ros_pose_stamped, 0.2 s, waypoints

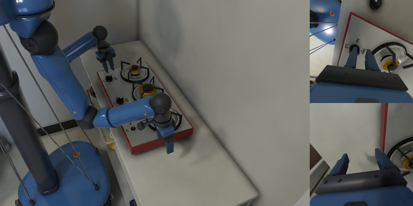R 442 -446 147, 11 -6 -99, 0 100 -6, 80. L 381 165 129, 11 -6 -99, 97 22 10, 27. Base. Camera 102 -1039 1007, 32 66 -68, 92 -40 4
right_pose: {position: {x: 0.4423, y: -0.4458, z: 0.1468}, orientation: {x: -0.001, y: 0.998, z: -0.032, w: 0.054}}
right_gripper: {position: 0.0796}
left_pose: {position: {x: 0.3810, y: 0.1647, z: 0.1287}, orientation: {x: 0.625, y: 0.778, z: 0.011, w: 0.064}}
left_gripper: {position: 0.0267}
base: {forward: 0.0000, left: 0.0000, turn_left: 0.000}

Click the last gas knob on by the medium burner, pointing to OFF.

right_pose: {position: {x: 0.4427, y: -0.4457, z: 0.1468}, orientation: {x: -0.001, y: 0.998, z: -0.031, w: 0.058}}
left_pose: {position: {x: 0.3826, y: 0.1968, z: 0.1268}, orientation: {x: 0.502, y: 0.862, z: -0.007, w: 0.070}}
base: {forward: 0.0000, left: -0.0006, turn_left: 0.000}
